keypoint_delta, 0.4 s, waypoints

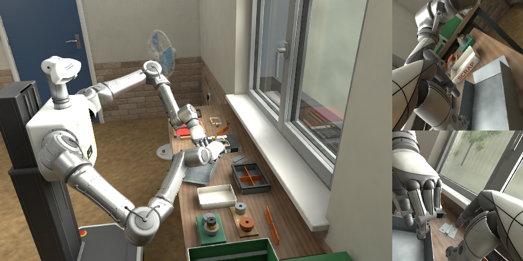R 66 732 1194, 17 85 51, 59 -50 63, 24, tips 14 23 134, 16 79 136, 7 47 80, -11 43 71. L 10 757 1252, 35 92 -18, -17 25 95, 23, tips 14 -23 134, 17 -78 135, 7 -47 80, -11 -44 71. Base. Camera 837, -2 44 90, 100 4 0

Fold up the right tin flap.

R466503464529494501538499476t500500500i500500500m500500500r500500500 L505495499438510471462508491t500499499m500500500r500500500 B500500500
